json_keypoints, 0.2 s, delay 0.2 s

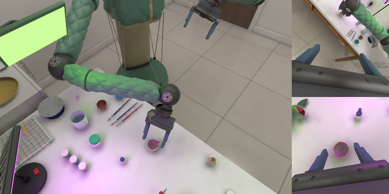R 937 -235 52, 43 -48 -76, -74 -67 1, 74. L 588 122 264, 43 -66 -62, -54 -74 40, 110. Camera 1234 -346 796, -57 17 -81, 35 94 -4
{"right": {"points": [884.6, -177.2, 143.5, 971.3, -203.6, 51.9, 901.7, -266.8, 52.4]}, "left": {"points": [535.8, 201.3, 337.5, 552.5, 74.6, 289.7, 623.1, 170.3, 237.4]}}

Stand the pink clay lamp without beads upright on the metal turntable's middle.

{"right": {"points": [893.5, -187.5, 114.6, 975.8, -218.0, 23.2, 914.9, -272.4, 22.9]}, "left": {"points": [535.6, 201.3, 337.8, 552.4, 74.6, 290.0, 623.1, 170.4, 237.7]}}
